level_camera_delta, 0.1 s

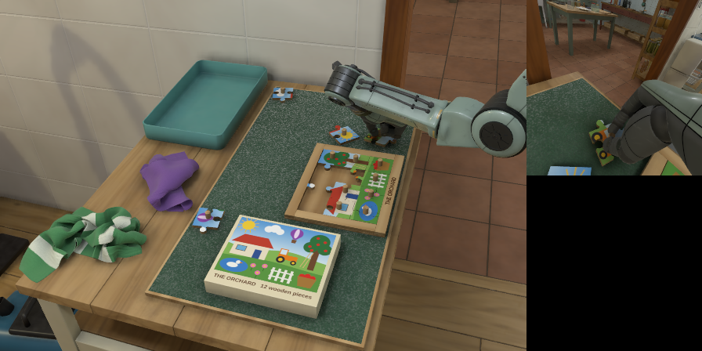R 248 810 1173, -5 92 38, 99 0 12, 0, tips 20 44 148, 22 70 150, 8 52 85, -13 49 75. Camera 1674, -4 62 78, 100 6 0

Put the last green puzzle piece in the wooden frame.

R500480498500489500500t501510497i501491497m500500496r500500498
